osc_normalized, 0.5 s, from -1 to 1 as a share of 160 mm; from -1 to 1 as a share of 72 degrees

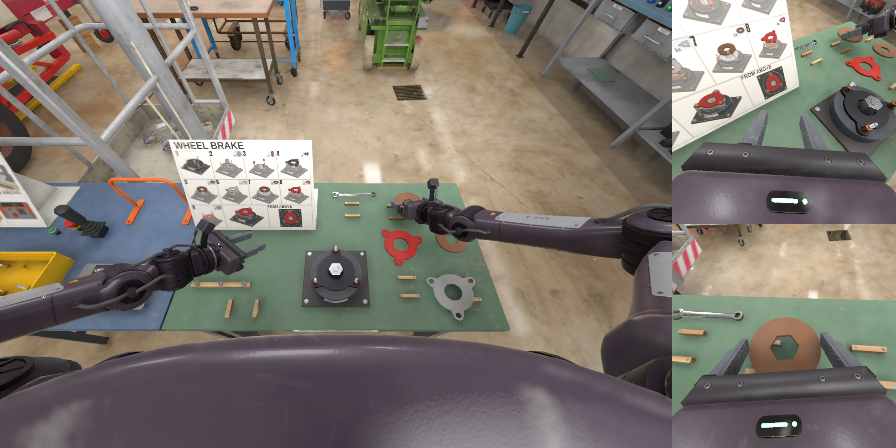R 630 -259 59, 77 11 -63, 15 -99 1, 103. L 432 227 138, 64 -50 -59, -62 -79 0, 46. Base. Head 0 57. Camera 125 0 707, 54 0 -84, 0 -100 0

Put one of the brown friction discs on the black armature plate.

[-0.518, 0.529, 0.150, 0.000, 0.002, 0.234, -0.70, 0.000, 0.000, 0.000, 0.000, 0.000, 0.000, 0.16, 0.000, 0.000, 0.000, 0.000, 0.000]
